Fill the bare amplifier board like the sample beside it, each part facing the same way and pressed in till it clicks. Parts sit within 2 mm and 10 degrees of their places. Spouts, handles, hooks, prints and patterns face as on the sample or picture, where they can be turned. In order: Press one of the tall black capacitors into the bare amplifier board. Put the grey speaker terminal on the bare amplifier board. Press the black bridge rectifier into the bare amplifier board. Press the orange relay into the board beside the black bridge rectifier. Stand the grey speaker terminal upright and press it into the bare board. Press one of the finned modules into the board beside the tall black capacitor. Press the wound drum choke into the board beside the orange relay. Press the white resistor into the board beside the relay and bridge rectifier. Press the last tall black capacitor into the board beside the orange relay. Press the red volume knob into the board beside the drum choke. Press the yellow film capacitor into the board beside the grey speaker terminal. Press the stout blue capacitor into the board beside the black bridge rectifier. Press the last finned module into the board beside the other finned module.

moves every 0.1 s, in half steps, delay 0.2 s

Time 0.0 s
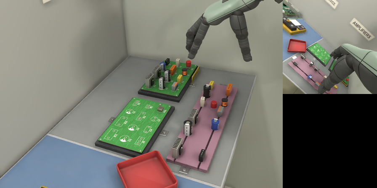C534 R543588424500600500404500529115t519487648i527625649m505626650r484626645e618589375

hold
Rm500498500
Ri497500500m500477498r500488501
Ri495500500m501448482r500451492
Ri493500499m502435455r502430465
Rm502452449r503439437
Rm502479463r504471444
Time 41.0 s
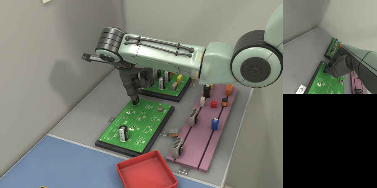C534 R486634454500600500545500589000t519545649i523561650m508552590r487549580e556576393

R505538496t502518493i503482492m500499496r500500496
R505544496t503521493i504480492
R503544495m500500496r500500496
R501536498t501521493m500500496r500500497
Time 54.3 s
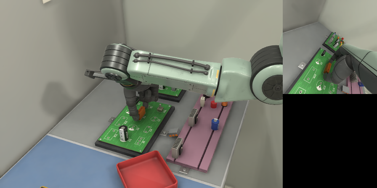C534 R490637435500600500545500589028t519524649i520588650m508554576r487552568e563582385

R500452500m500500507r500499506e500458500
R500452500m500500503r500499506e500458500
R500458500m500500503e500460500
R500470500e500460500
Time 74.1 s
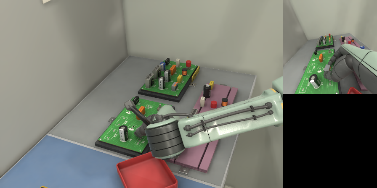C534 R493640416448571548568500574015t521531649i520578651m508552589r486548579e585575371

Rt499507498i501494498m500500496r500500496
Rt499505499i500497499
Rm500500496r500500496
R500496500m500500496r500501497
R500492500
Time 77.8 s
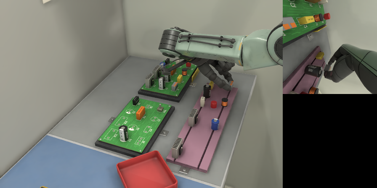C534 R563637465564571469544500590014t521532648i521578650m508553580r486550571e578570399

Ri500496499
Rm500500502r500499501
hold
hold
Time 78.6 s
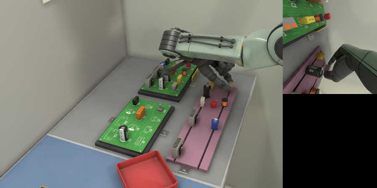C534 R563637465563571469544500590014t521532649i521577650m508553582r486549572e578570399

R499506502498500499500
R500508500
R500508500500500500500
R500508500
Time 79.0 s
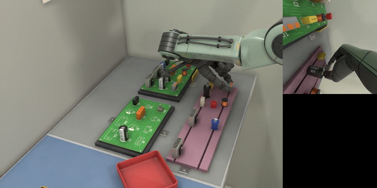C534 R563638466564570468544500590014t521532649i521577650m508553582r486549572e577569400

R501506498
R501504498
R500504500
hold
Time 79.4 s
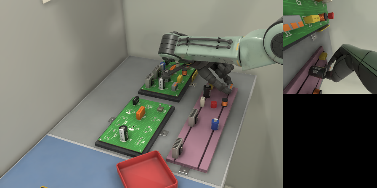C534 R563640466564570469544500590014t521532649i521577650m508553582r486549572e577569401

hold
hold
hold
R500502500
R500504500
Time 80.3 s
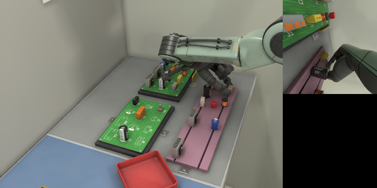C534 R563641466564570469544500590014t520532649i521577650m508553582r486549572e576569401

Rt500501500i500499500r500500501
Rt500499500i500501500r500500499
Rr500500499
Rt500499500i500501500
Rt500499500i500501500
Rt500497500i499503500
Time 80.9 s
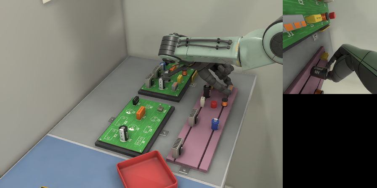C534 R563641466564570469544500590016t520530649i521579650m508553582r486549572e576569401

Rt500496500i499504500
Rt500498500i499504500m500500502r500499503
Rm500499504r500499505
Ri500501500m500498505r500499506
R498498499m500499504
R497494501r500500503
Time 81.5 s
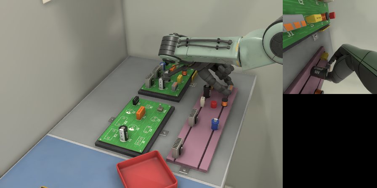C534 R563641466564570469544500590021t520528649i520583650m508552584r486548575e576569401

R496486502m500501502
R492478505
R490472506m499501502
R490468506
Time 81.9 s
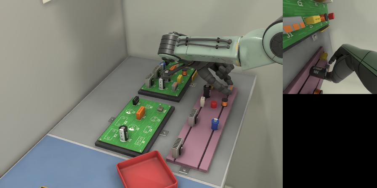C534 R563639466564570469544500590021t520528649i520584650m508551588r486548579e576569401

R491470504t500501500
R493476503
R495484504
R496492502
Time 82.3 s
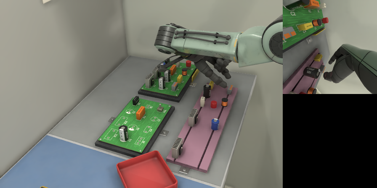C534 R560633467564570469544500590021t520528649i520584650m508552589r486548579e576569401

hold
hold
hold
R500492500t499498500i499502500
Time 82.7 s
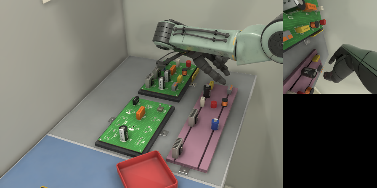C534 R560631467564570469544500590020t520529649i520584650m508552589r486548579e575568401

R500484500
R500470500
R501460498
R501464498502500501500
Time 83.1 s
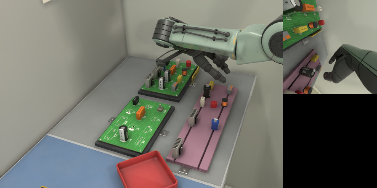C534 R560628467564570469544500590023t519527649i520585650m508552589r486548579e576569401

R503476499503500507500
R507486497507500516500
R510494494512500526500
R515496490519500535500
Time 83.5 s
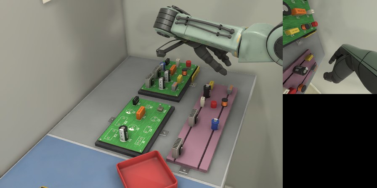C534 R560621467561573470543500590023t519527649i519586650m508552590r486548579e578570399

R518496490522500541500
R521496489523500544500
R521498489525500548500
R519498488525500548500
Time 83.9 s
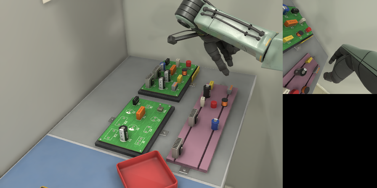C534 R562621466537591482543500590023t519527649i519586650m508552590r486548579e591575389

R516498489520500540500
R511498493514500527500
R507500497510502515500
R503502499503502507500
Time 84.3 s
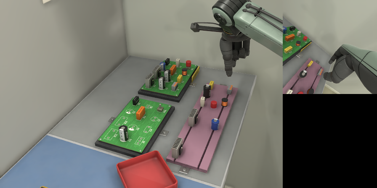C534 R565621464505600497543500590023t519527649i519586650m508552590r486548579e607578374

hold
hold
hold
hold
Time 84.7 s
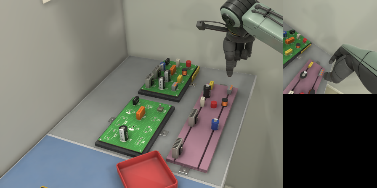C534 R565621464500600500544500590023t519527649i519586650m508552590r486548579e610577370

hold
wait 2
R500504500
R500518500e501518498
R500532500e501534498
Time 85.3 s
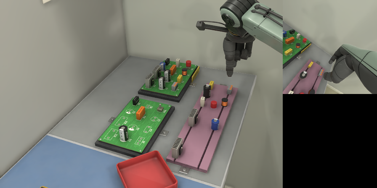C534 R565621464500600500544500590023t519527649i519586650m508552590r486548579e610577370

R500534500e501540498
R500526500e501530498
R500512500
hold
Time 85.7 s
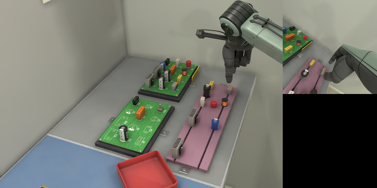C534 R565628464500600500544500590023t519527649i519586650m508552590r486548579e610583370

hold
hold
R500504500500498500500
R500510500
R502524501502498501500
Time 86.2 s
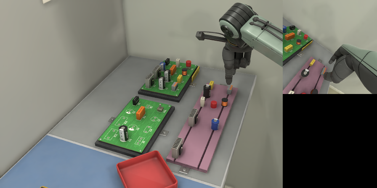C534 R565628464500600500544500590023t519527649i519586650m508552590r486548579e610585370

R502536501502498501500
R503542499500498500500
R501540498
R501528498
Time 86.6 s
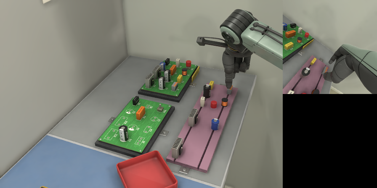C534 R565633464500600500542500591023t519527649i519586650m508552590r486548579e611585369

R500514500
hold
hold
R500500500
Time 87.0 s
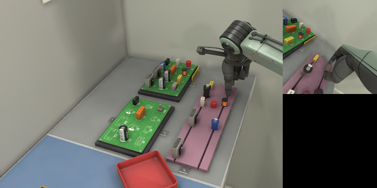C534 R565640464500600500542500591023t519527649i519586650m508552590r486548579e611585368

hold
Rt500503500i500497500
Rt500506500i501494500
Rt500506500i501494500
Rt500506500i501494500
Rt500505500i500494500
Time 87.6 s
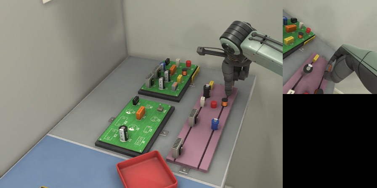C534 R565640464500600500542500591020t519529649i520584650m508552589r486548579e611585368

Rt500501500i500498500
Rt500505498i500494498m500500499r500500499
Rt501510497i501490497m500500496r500500497
Rt501513496i502487496r500500496
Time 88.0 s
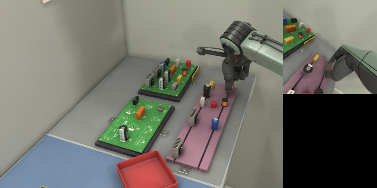C534 R565640464500600500542500591014t519533649i520579651m508552589r486548579e611585368

R500492500m500500496
R497482498t501513497m500500496r500500497
R487464490r500500497
R474450482m500500496r500500497
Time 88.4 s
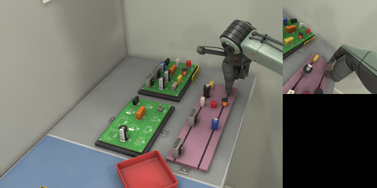C534 R565639464500600500542500591012t519534648i521578650m508553585r486548576e611585368

R449456465m500500496r500501497
R427470450r500501497
R411486438m500500497r500501497
R403496433m500500497r500501497
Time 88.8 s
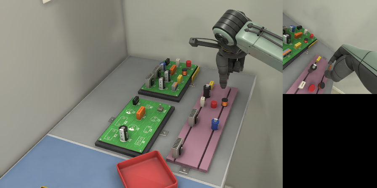C534 R557630458500600501542499591012t519534648i521578650m508553580r486549572e611585370

R399500431
R398500430497502501500m500501498r500501498
R398502430
R398502430
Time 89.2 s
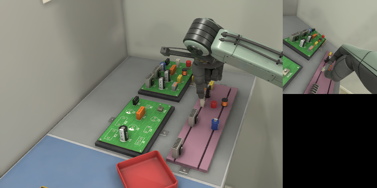C534 R536628443500600501542499591012t519534648i521578650m508553577r486550568e605585375

R398500430
R399500428
R399500428
R401500432
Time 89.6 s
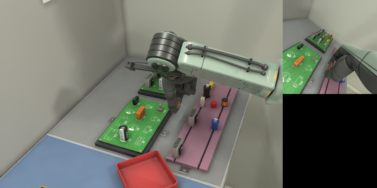C534 R514628427500600501543499590012t519534648i521578650m508554576r486551567e590583378

R410504440
R426508449
R450518466
R474526482
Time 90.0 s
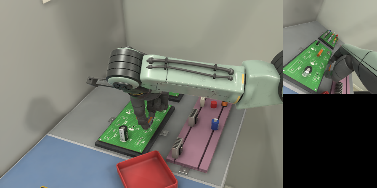C534 R494629412501600501543499590012t519534648i521578650m508554576r486551567e572579376

R491524492499502502500
R497514498
hold
R500502500
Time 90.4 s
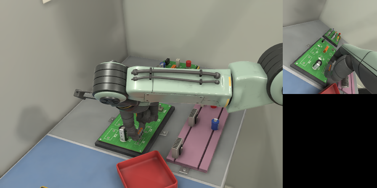C534 R489634408500600501544499590012t519534648i521578650m508554576r486551567e565576375

hold
hold
hold
hold
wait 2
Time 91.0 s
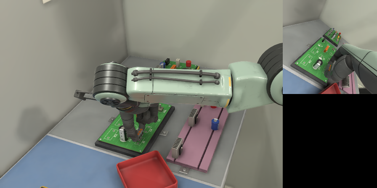C534 R489635408500600500544500590012t519534648i521578650m508554576r486551567e565576375

R501502498500502500500
R501506498
R500508500500502500500
R500510500
R500510500
R500510500
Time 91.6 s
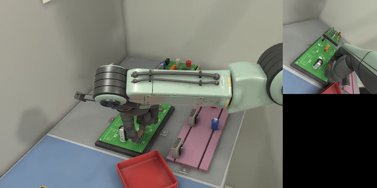C534 R489636407500600500545500589012t519534648i521578650m508554576r486551567e565576375

R500508500
R500504500
hold
hold
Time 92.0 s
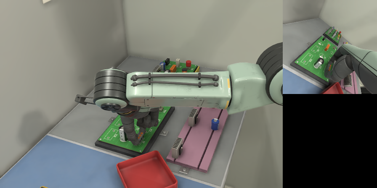C534 R489638408500600500545500589012t519534648i521578650m508554576r486551567e565576375

Rt501506499i501494499r500501500
Rt500501500i500500501r500500499
Rt500499500i500501500r500499500
Rr500499500
Rt500499500i500501499
Rt500499500
Rt500497500i499503500
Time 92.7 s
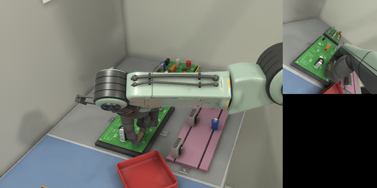C534 R489638408500600500545500589015t519533649i521580650m508554576r486550567e565576375

Rt500496500
Rt500497500m500499502r500500502
Rm500499507r500499506
Rr500500508
R500496500m500500504r500499507
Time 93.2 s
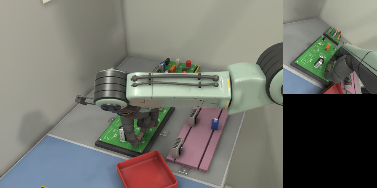C534 R489638407500600500545500589020t519529649i520582650m508554576r486550568e565576375

R500490500m500498505r500499506
R500482500m500498505r500499504
R500480500r500500503
R500486500
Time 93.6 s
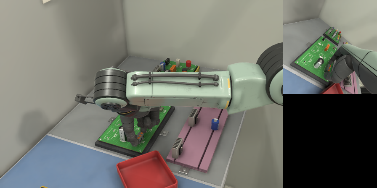C534 R489637407500600500545500589020t519529649i520583650m508552583r486549576e565576375

R500492500m500501502r500500501
hold
hold
Rm500501501
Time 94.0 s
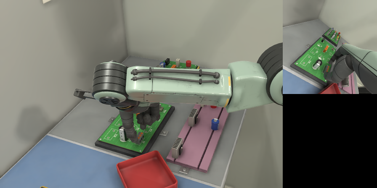C534 R489634407500600500545500589019t519529649i520583650m508550587r486549579e565576375

Rm500501501
Rt501504500i501496500
Rt501505500i501495500m500501501
Ri500495500
Rt500504500i500495500
Rt500504500i500495500
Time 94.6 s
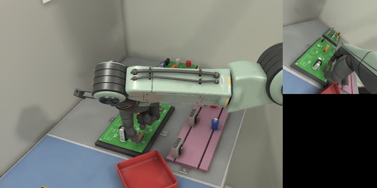C534 R489634407500600500545500589015t519532649i521580650m508552589r486549580e565576375

Ri501495500
Rt500504500i501495500
Rt500504500i501495500
Rt499504500i500495500
